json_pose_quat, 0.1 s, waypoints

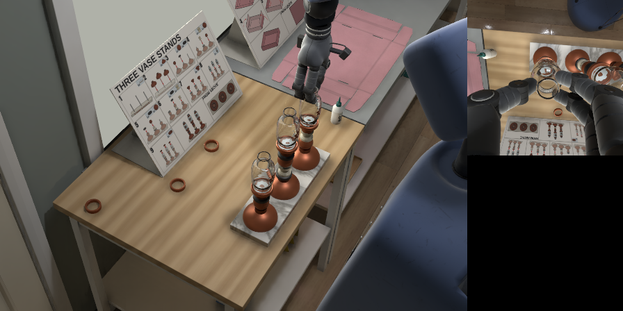R 611 -314 284, -3 0 -100, -31 95 1, 23, tips 0 -22 176, 15 24 178, -15 23 178. Base. Camera -178 660 1399, 50 -45 -74, -66 -75 1
{"arm": {"position": [0.611, -0.314, 0.284], "rotation": [0.016, 0.156, -0.988, -0.004], "gripper": 0.023, "thumb": [0.000, -0.022, 0.176], "index": [0.015, 0.024, 0.178], "middle": [-0.015, 0.023, 0.178]}, "base": [0.000, 0.000, 0.000]}

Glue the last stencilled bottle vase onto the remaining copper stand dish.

{"arm": {"position": [0.612, -0.314, 0.285], "gripper": 0.009, "thumb": [0.000, -0.019, 0.175], "index": [0.015, 0.021, 0.177], "middle": [-0.015, 0.020, 0.177]}, "base": [0.000, 0.000, -0.001]}
